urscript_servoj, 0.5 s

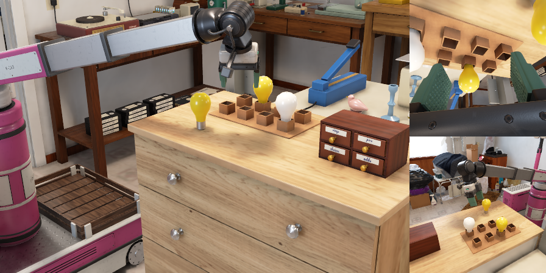R joints 78 104 238 285 19 -111 -107, 207 -974 150, 28 19 -94, -57 82 0, 76. Camera -872 -1907 574, 66 65 -38, 70 -72 -3
servoj([1.3591, 1.8223, 0.238, 0.285, 0.3396, -1.9336, -1.8594])
rq_move(49)

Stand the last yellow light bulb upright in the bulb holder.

servoj([1.3331, 1.8467, 0.183, 0.229, 0.0093, -1.8474, -1.9348])
